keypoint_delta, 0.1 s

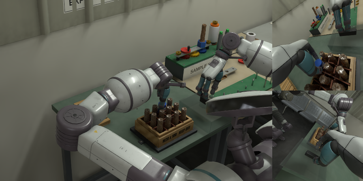R 366 985 1505, -4 100 -3, -78 -5 -62, 36, tips 21 30 154, 34 86 155, 9 86 155. L 149 1003 1440, 0 100 4, -11 4 -99, 20, tips 21 -29 153, 23 -84 155, 9 -55 78. Base. Camera 1126, 2 55 84, 100 -3 0

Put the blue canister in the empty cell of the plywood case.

R500500500504500502497499497t500500500i501500500m500499500 L498473497502500495503500504t500501500i500499500m500500500 B500500500
